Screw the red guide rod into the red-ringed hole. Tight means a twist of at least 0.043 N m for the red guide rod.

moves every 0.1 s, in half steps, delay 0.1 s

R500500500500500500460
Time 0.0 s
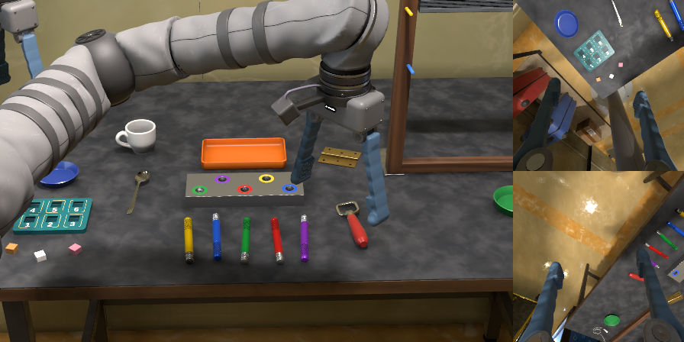C531 R523660492500600500432500573124e445619510 L401657564500600500568500427124e318601560

R499502501500496500460
R497502506500488500460
R495508514499474501500
R494512524499458501460
R491518536499438501460
R487522546499418501461
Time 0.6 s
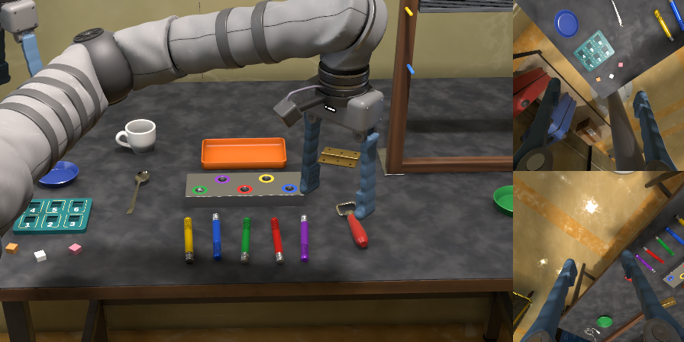C531 R522661494500600500422500563065e443618511 L401657564500600500568500427124e318601560

R485526554496404502500
R483528558496396502500
R483530561496392502500
R482532563497390503500
R480530561497388503500
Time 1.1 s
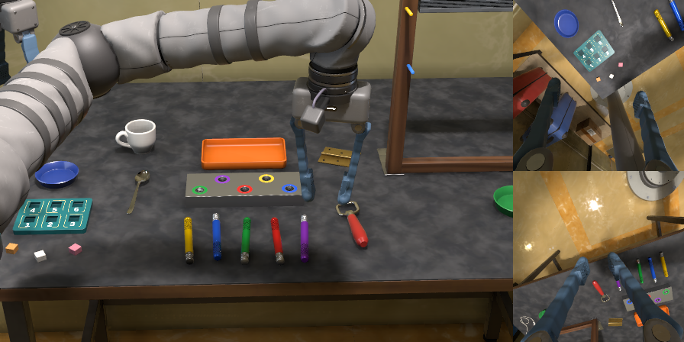C531 R519666504499600497400499504032e437616513 L401657564500600500568500427124e318601560

R482530563497388503500e470480505
R480530561496388504500
R482532563496390504500
R482532563497390506500
R482532563496390507500
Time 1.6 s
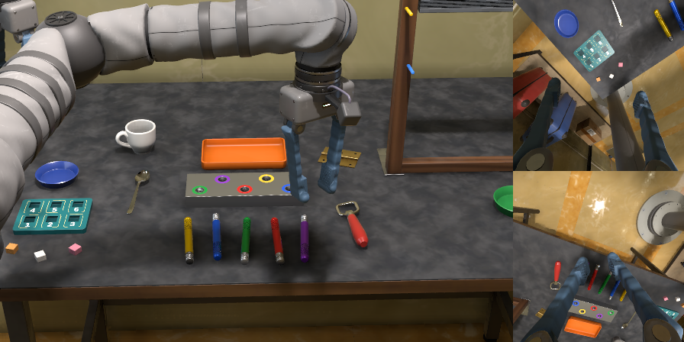C531 R516672516500600494424496435032e433613513 L401657564500600500568500427124e318601560

R482530563497388509500
R482530563497388509500
R483532561497388509500
R482534560497390509500
R482540560497390509500e501492499
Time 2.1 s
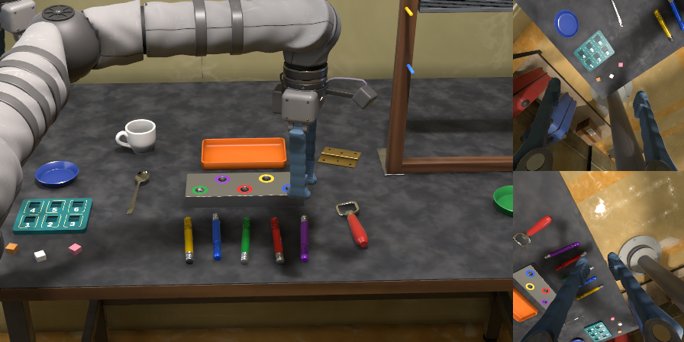C531 R512679528499600491488491401032e432611513 L401657564500600500568500427124e318601560

R482546560496390510500
R482554560497390511500
R482564560496388513500
R483572558498388514500
R485578557498388514500
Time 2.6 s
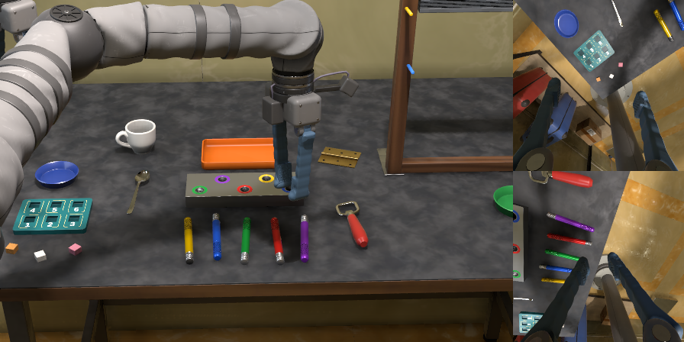C531 R509688539500599487558490419032e434613513 L401657564500600500568500427124e318601560

R483580556498390514500
R483578556498392514500
R484572551499400513500
R487564546497412511500
R491550536500432508500
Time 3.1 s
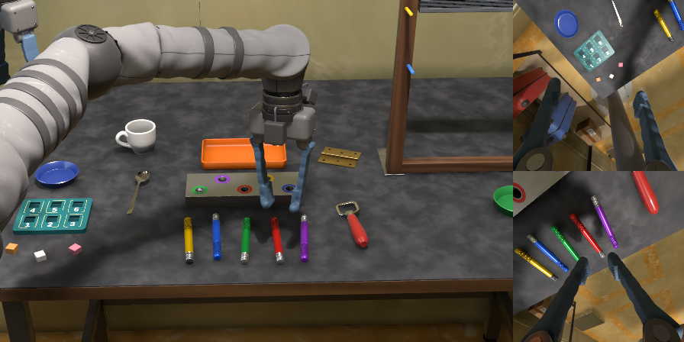C531 R505704550500599485598497483032e440620512 L401657564500600500568500427124e318601560

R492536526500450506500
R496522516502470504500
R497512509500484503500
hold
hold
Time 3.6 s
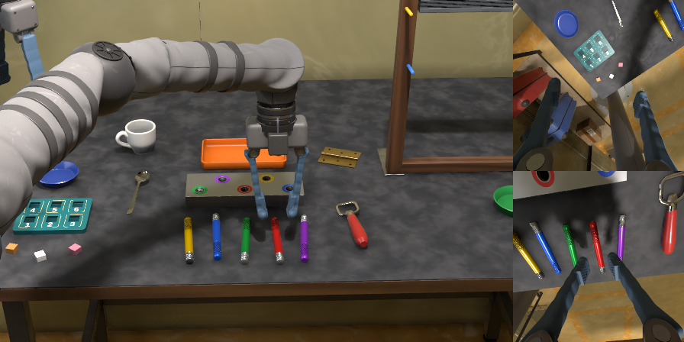C531 R504709554501599484600500505032e443623511 L401657564500600500568500427124e318601560

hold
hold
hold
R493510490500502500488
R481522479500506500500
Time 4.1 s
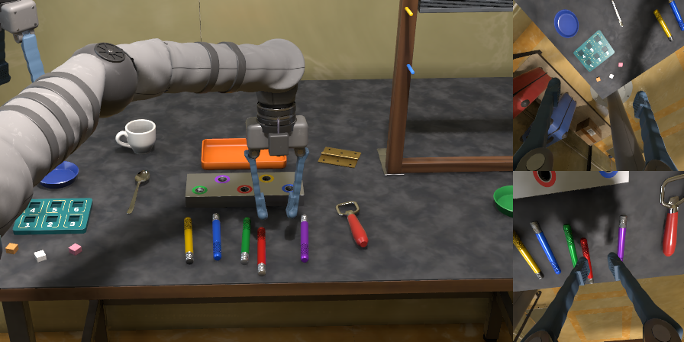C531 R504709554501599484600500506032e443623511 L401657564500600500568500427124e318601560

R468540467500510500500
R461554460500512500500
R467564466500510500500
R477564475e477522503
R490552488e496522499
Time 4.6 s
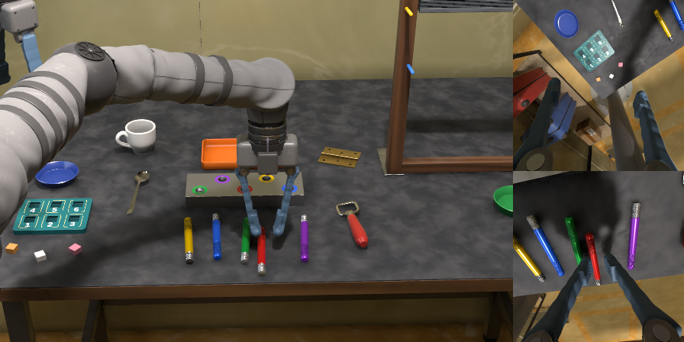C531 R499719548500599485600500499020e435625513 L401657564500600500568500427124e318601560

R494538495e503516497
R497524497
R496518499499500499480
hold
hold
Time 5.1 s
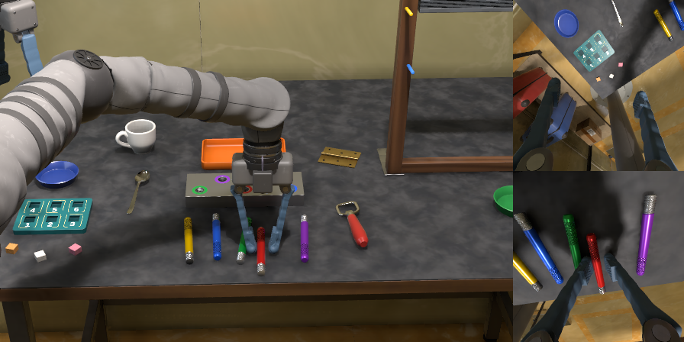C531 R498722547500599485600500499020e435627513 L401656564500600500568500427124e318601560

hold
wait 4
R501502499
R501494499
R500478503504500501500
R500460508510498504500
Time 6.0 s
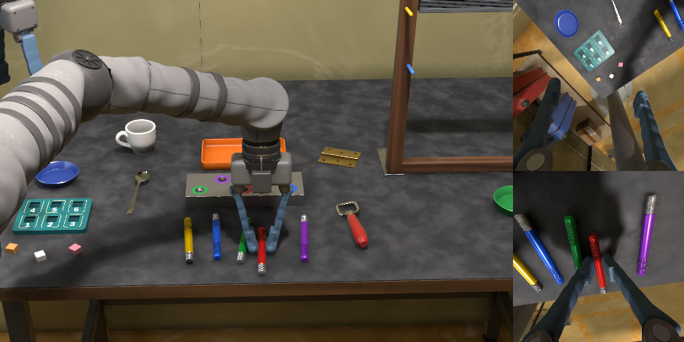C531 R498722547500599484600500499012e434626513 L401657564500600500568500427124e318601560

R496446521524494506500
R495442528534490510500
R493446540546486513500
R491448547554484515500
R492452553560484515500
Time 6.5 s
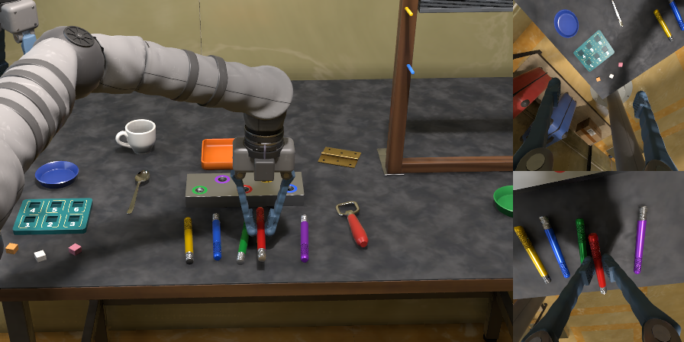C531 R497713552495600503600505505012e433614513 L401657564500600500568500427124e318601560

R492452553564484517500
R490454554564482517500
R489458555566482518500e556456479
R489462558566482518500e555486483
R489466558566482518500e549516489
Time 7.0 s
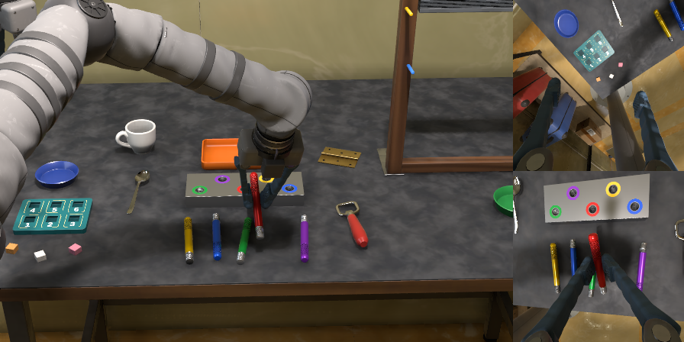C531 R495704563480587545597511521012e441603510 L401657564500600500568500427124e318601560

R489470561566482518500e546542492
R490472563567482517500e545562493
R490474563567482517500e545578493
R492476561567482517500e544592489
R490476560567482517500e543606486
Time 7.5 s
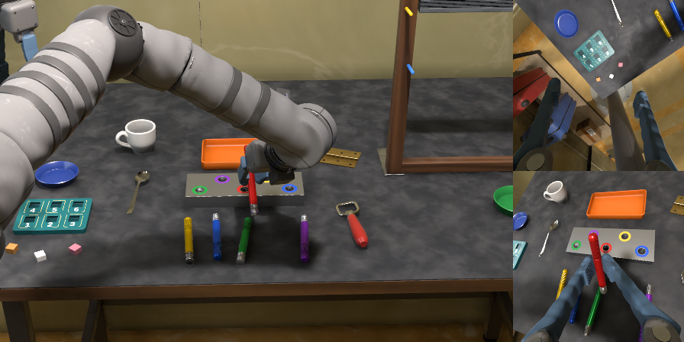C531 R493699574466562571593510536012e449614509 L401657564500600500568500427124e318601560

R490476557566484518500e543616478
R489478553561484517500e542614473
R490482546554486515500e539608468
R490486534543490513500e530588471
R492490523530492509500e522566477
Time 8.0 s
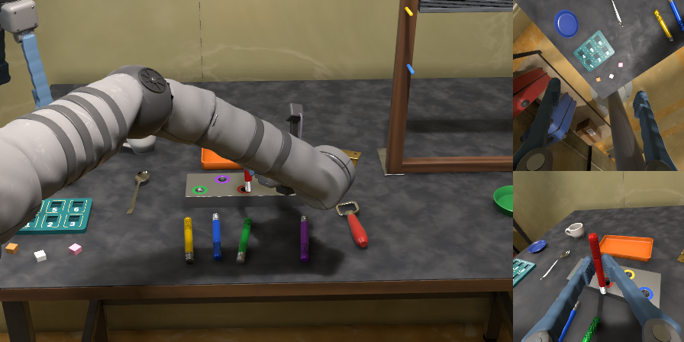C531 R491695584452526584587503549012e457635504 L401657564500600500568500427124e318601560

R495494511519496507500
hold
R497500503504500501500
R499500501
hold
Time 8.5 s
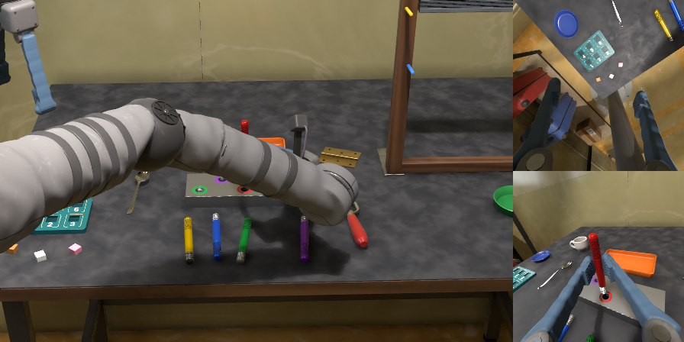C531 R490694586449515585586500551012e459640502 L401657564500600500568500427124e318601560

hold
R500506500
R500512503
R500520503e503526491
R500526503e501532490
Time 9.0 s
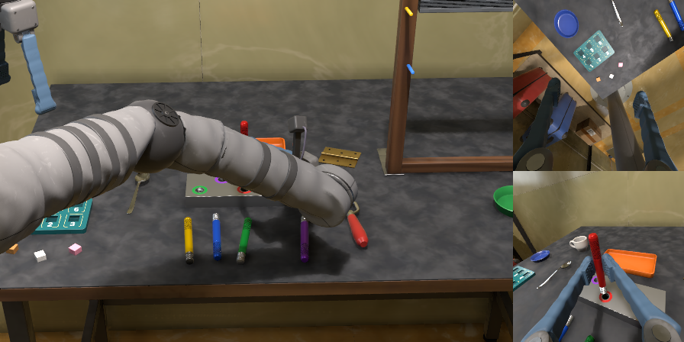C531 R490695587449515585586500551012e459641502 L401657564500600500568500427124e318601560

R501528501e500536489
R501524501e498532490
R500520500e500526492
R500514500e497520494
R500510500
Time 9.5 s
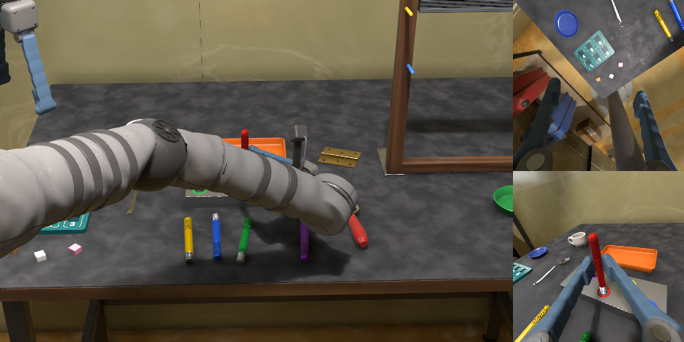C531 R490700587449516585586500551013e459647500 L401657564500600500568500427124e318601560

hold
hold
hold
R500506500500512500500e469496518
R501506501500524500500e437490534
R501504501499538499500e407478549
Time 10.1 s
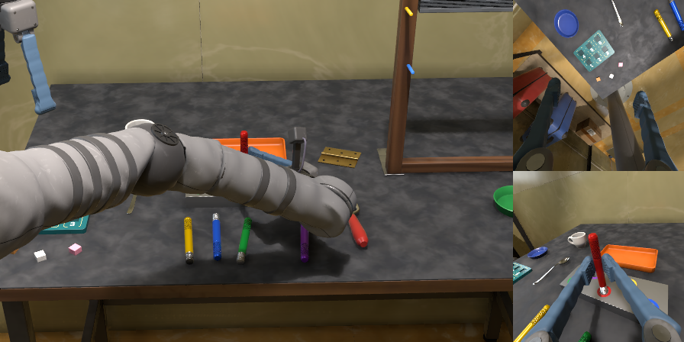C531 R490700587451515586587500550012e456647502 L401657564500600500568500427124e318601560

R503504500499548499500e397466554
R503504500497552500500
R503504500499554501500
R503504500499550501500
R503504500499544501500
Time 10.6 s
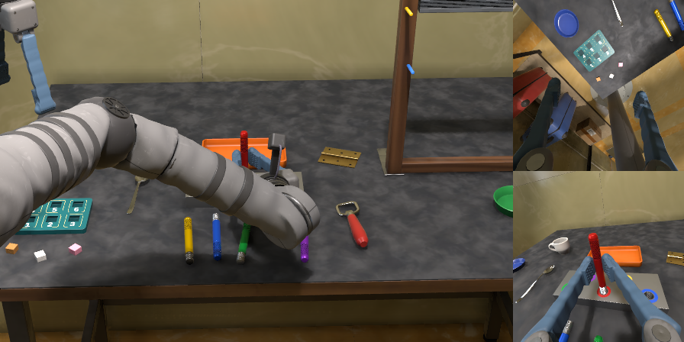C531 R490700587480515597598500520012e436639511 L401657564500600500568500427124e318601560

R501504499497530500500
hold
hold
hold
hold
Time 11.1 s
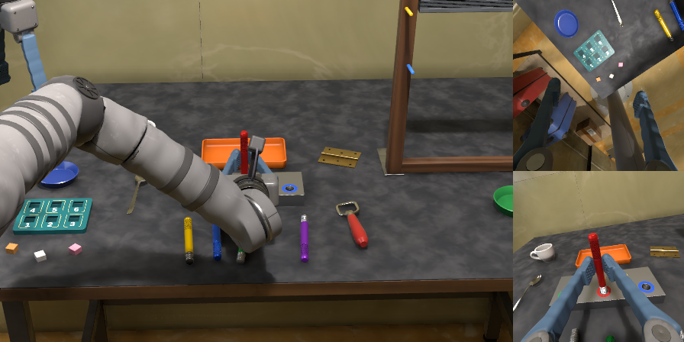C531 R490700587496515599600500504012e431636512 L401657564500600500568500427124e318601560

hold
R500504500499500501527
hold
hold
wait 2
R500500500
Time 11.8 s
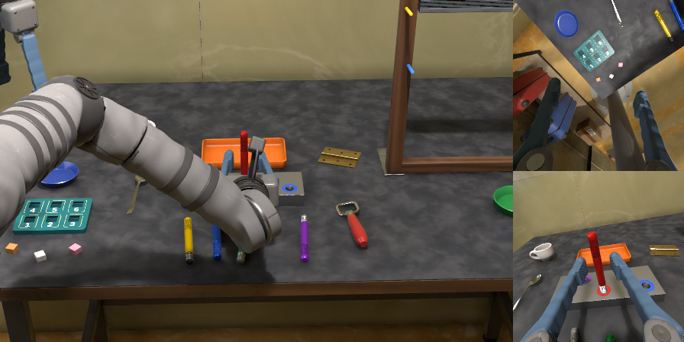C531 R491700587496516599600500504040e431636512 L401657564500600500568500427124e318601560

R501498493
R501496482
R502486466497500497494
R500472450493498490500
R500448448482494481500e462456511
R500420459469490465500e457412514
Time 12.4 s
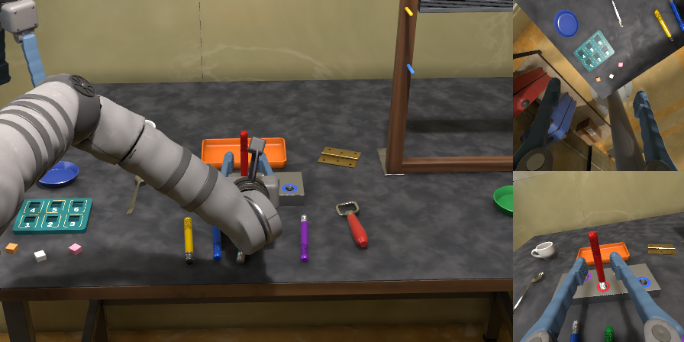C531 R491698582496518598600498504035e427634513 L401657564500600500568500427124e318601560

R501400476458486454500e465358511
R500392489448480445500e475318501
R500408497442474442500e483314489
R497432506438466441500e488338481
R497458511432460441500e495370476
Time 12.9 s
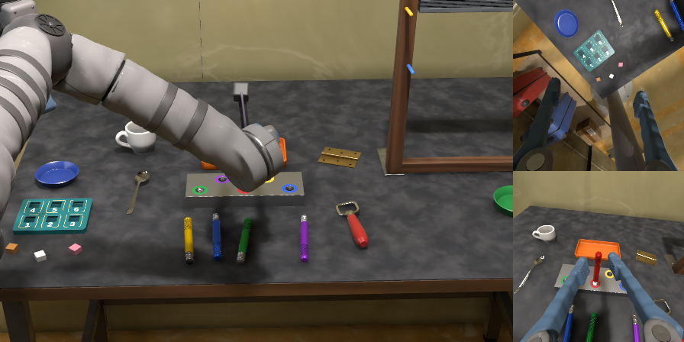C531 R491681578496546589594471519034e422605514 L401657564500600500568500427124e318601560

R500474517432456441500e501396476
R505486518432452444500e511424477
R505492521433448448500e514464488
R506500522432444455500e523506499
R503508523432440461500
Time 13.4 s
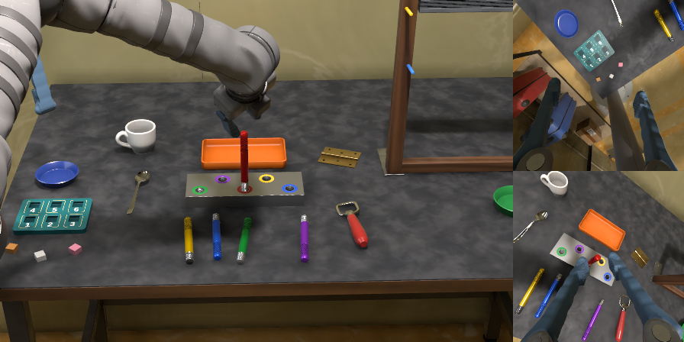C531 R490677582497581559567458561034e424592510 L401657564500600500568500427124e318601560

R503514520433440467500
R503516517435442469500
R503516514443448473500
R503512511454458479500
R503510508467470485500
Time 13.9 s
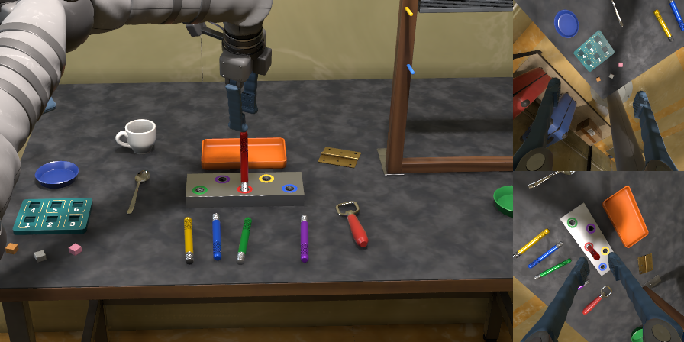C531 R490680586500598520530481593034e436605512 L401657564500600500568500427124e318601560

R502506504481482491500
hold
hold
hold
hold
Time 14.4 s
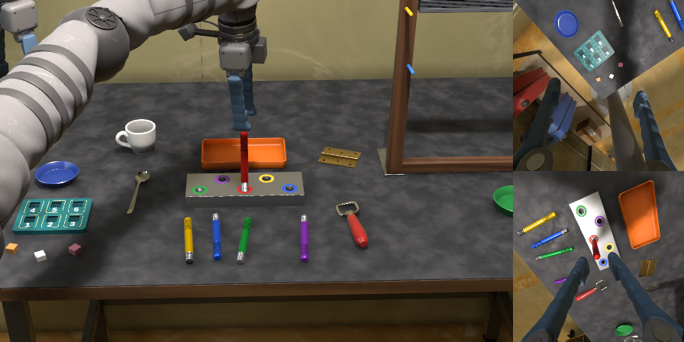C531 R491681586505600509519491598034e442611511 L401657564500600500568500427124e318601560

R500514500
R500528500
R500548500
R500558500
R500556500
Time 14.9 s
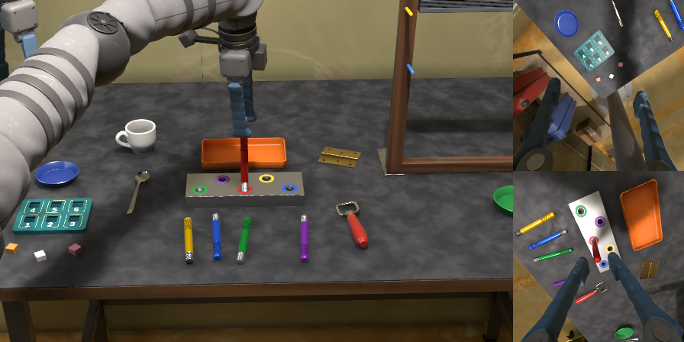C531 R491686586504600509519491598034e442613511 L401657564500600500568500427124e318601560

R500546500
R500530500
R500516500
hold
R500502500500500500466
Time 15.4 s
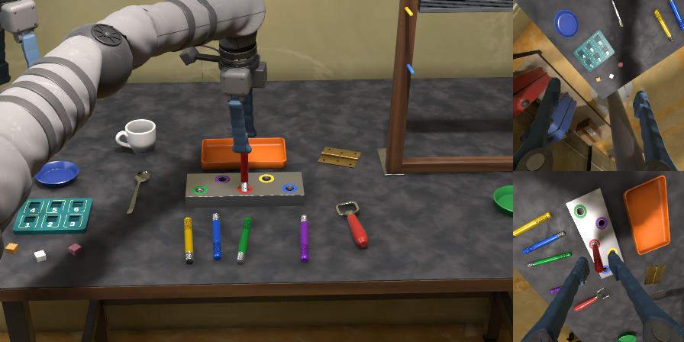C531 R491692586504600509519490598034e442617511 L401657564500600500568500427124e318601560

hold
hold
hold
hold
hold
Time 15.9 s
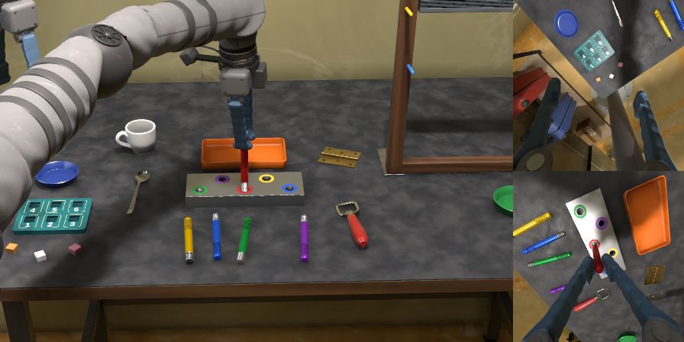C531 R491692586504600509519490598012e442617511 L401657564500600500568500427124e318601560

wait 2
R500500500502546504500
R500500500503592508500
R500500500505632513500
R500500500506648514500
R500500500507654513500
R500500500507656513500
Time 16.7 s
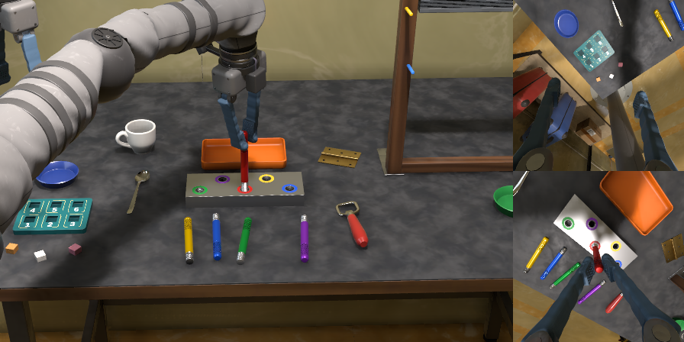C531 R491692586504600508575492566012e443619511 L401657564500600500568500427124e318601560

R500500500507658513500
R500500500506658514500
R500500500506658514500
R500500500506658514500
R500500500507658513500
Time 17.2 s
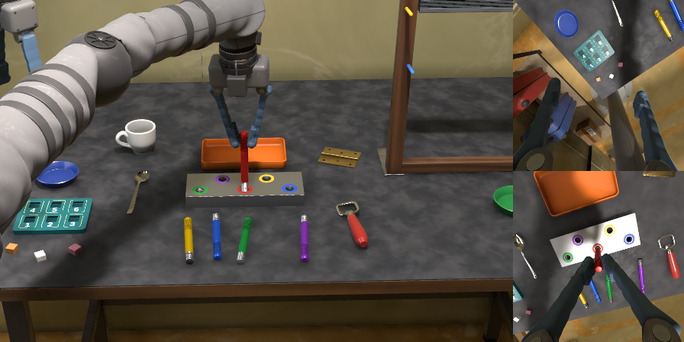C531 R491692586504600508595499469012e442620511 L401657564500600500568500427124e318601560

R500500500507658513500
R500500500507658513500
R500500500507658515500
R501500499507658515500
R501500499507658515500
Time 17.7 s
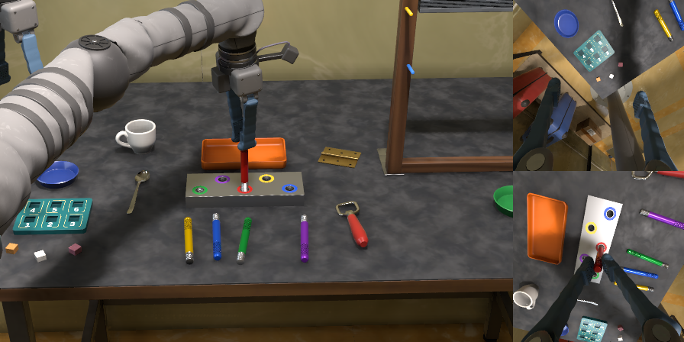C531 R490692586504600509521508402012e441622512 L401657564500600500568500427124e318601560

R501500499506658514500
R501500499506658514500
R501500499506658514500
R501500499506658514500
R501500499506658514500
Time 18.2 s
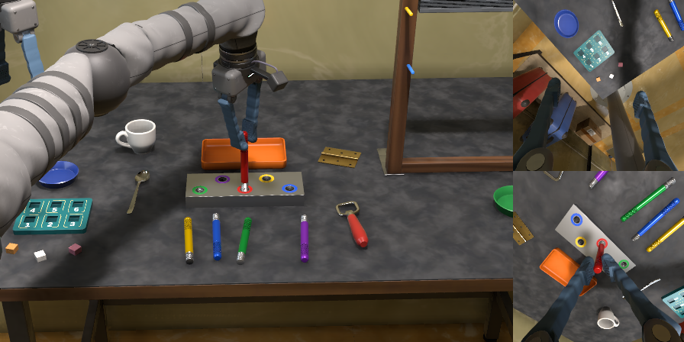C531 R490692586504600509419508442013e441623512 L401657564500600500568500427124e318601560

R501500499506658514500
R501500499506658514500
R501500499506658514500e503498500
R501500499506658514500
R501500499506650514500
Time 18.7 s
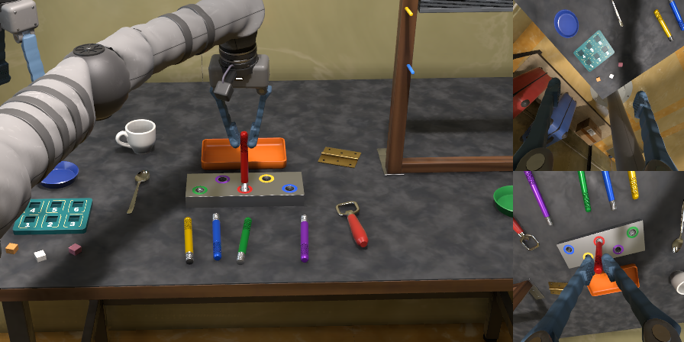C531 R491692586504600509405501531012e441624512 L401657564500600500568500427124e318601560

R501498499505612510500
hold
R500498500502530504500
hold
hold
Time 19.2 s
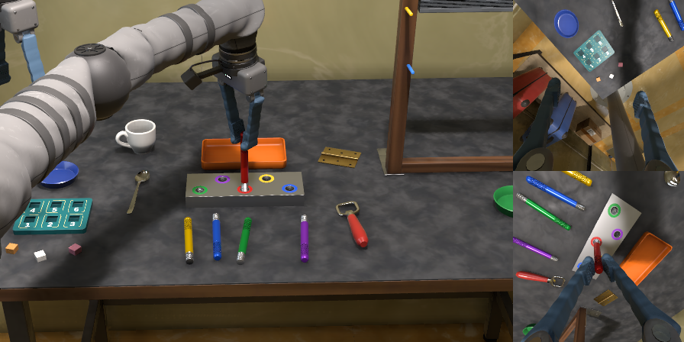C531 R491692586504600509438496579012e442624511 L401657564500600500568500427124e318601560

R501498499500500500500
R501498499500500500511
hold
hold
hold
R499502501500496500500
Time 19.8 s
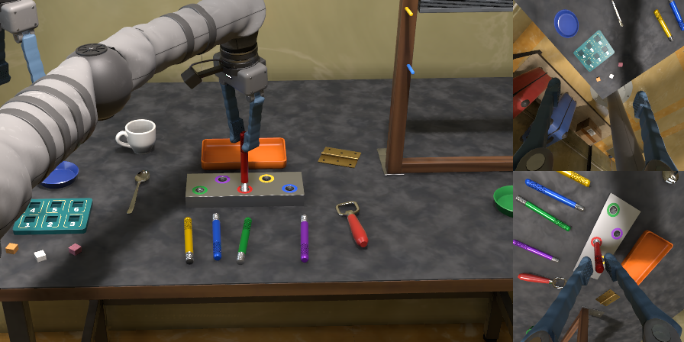C531 R491692586504600509439495579024e442624511 L401657564500600500568500427124e318601560

R499502501500482497500
R499502501498462496500
R500502500498426493500
R500502500495394490500
R500500500494368489500
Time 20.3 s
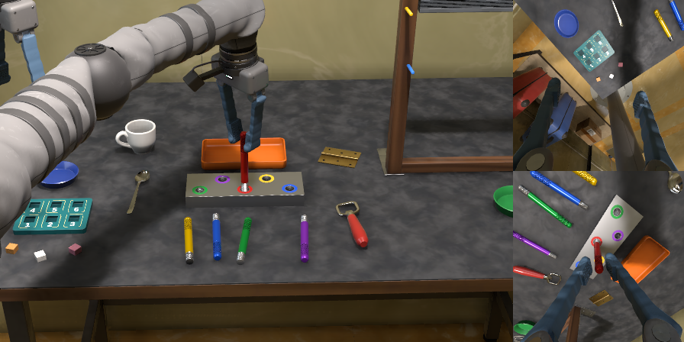C531 R491692586504600509423497563024e441624512 L401657564500600500568500427124e318601560

R500500500493356487500
R500500500493350487500
R500500500494350486500
R500500500494348486500
R500500500495348487500
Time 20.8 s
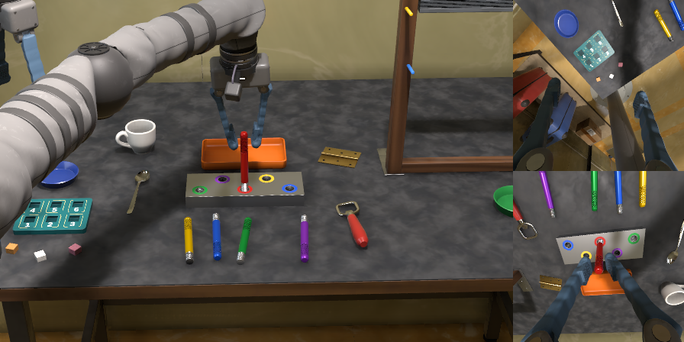C531 R491693586504600509403506475024e441624511 L401657564500600500568500427124e318601560

R500500500494348486500
R500500500494348486500
R499500499494350486500
R500500500493350487500
R500500500493350487500e504488498
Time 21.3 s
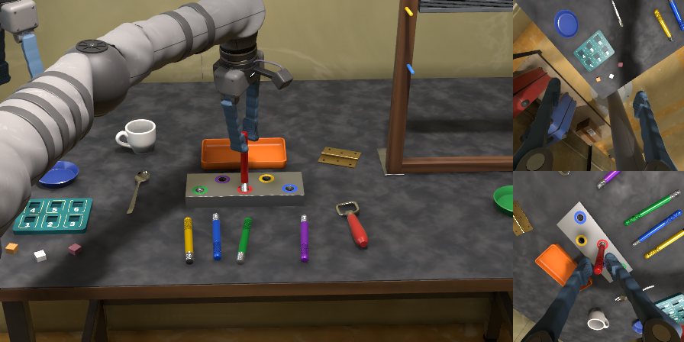C531 R491692586504600509470510405024e441623512 L401657564500600500568500427124e318601560

R500500500494348486500
R499500501494348486500
R500498500494348486500
R500500500494348486500
R501500499493348487500
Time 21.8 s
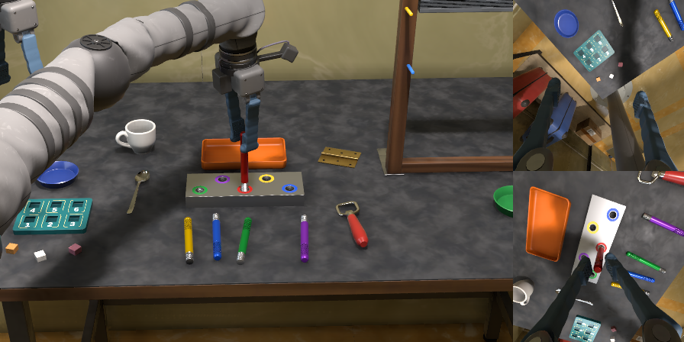C531 R491692586504600509564504423024e441621512 L401657564500600500568500427124e318601560

R500500500493348487500
R500500500493348487500
R500500500495348487500
R500500500495348487500
R500500500495350487500
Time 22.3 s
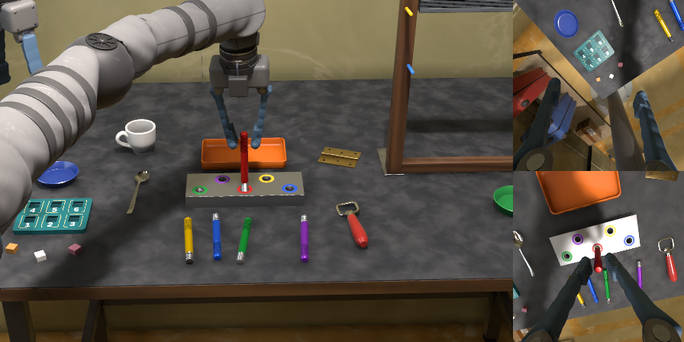C531 R491693586504600509597494523024e442620511 L401657564500600500568500427124e318601560

R500500500494350486500
R500500500494350486500
R500500500494348486500
R500500500493348487500e508488497
R500500500493356487500
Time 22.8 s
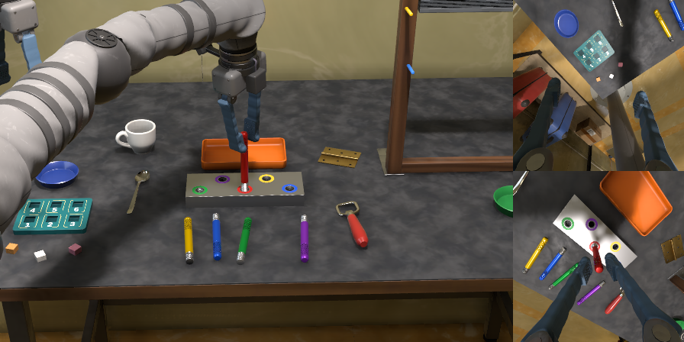C531 R491693586504599509542490590024e442618511 L401657564500600500568500427124e318601560

R500498500495392490500
R500498500497436494500
hold
R500500500499490499476
hold
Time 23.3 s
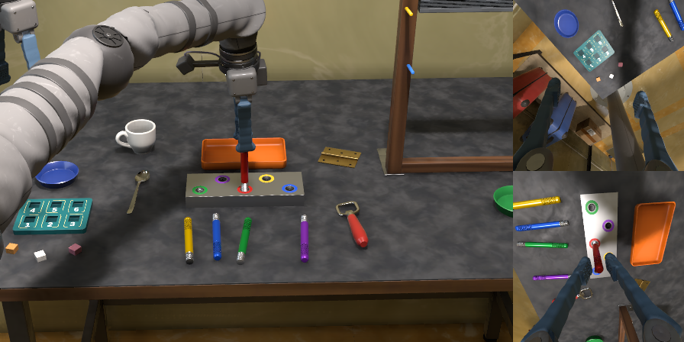C531 R491692586504600509486492599024e443617511 L401657564500600500568500427124e318601560

hold
hold
hold
hold
R499502499500504500500
R499504499501516501500
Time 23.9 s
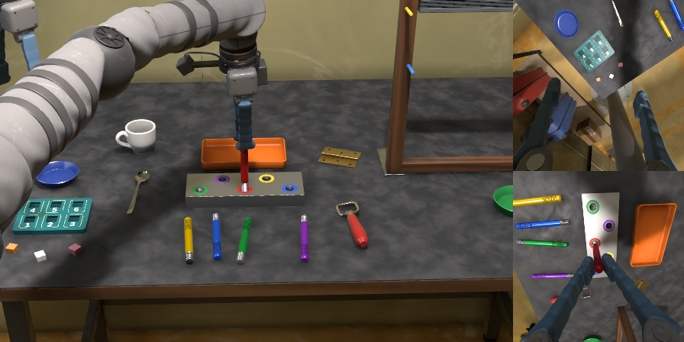C531 R491692586504600509486492599012e443617511 L401657564500600500568500427124e318601560

R499506499502538504500
R500508500503574508500
R500508500505610510500
R500508500505634513500
R500508500506648514500
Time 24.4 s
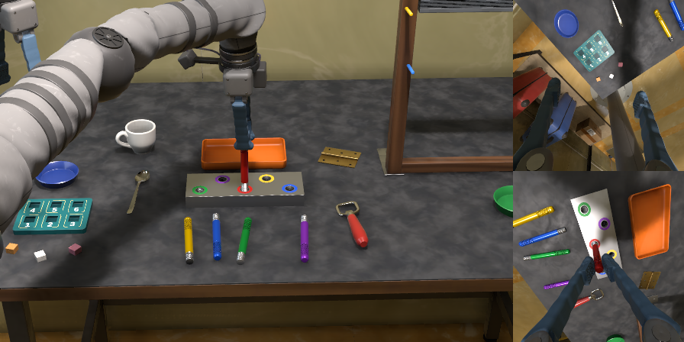C531 R491692586504600509525491596012e443618511 L401657564500600500568500427124e318601560

R500506500507652513500
R500506500507654513500
R500506500507656513500
R500506500506656514500
R500506500506656514500
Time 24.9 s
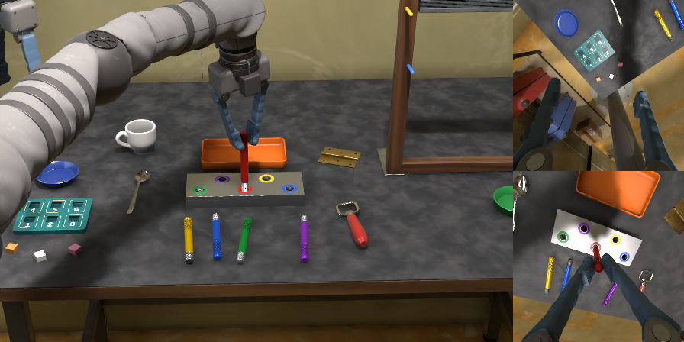C531 R491693586504600509595493531012e442620511 L401657564500600500568500427124e318601560

R500506500506656514500
R500506500506656514500
R500506500506656514500
R501504501506656514500
R501504501506654514500
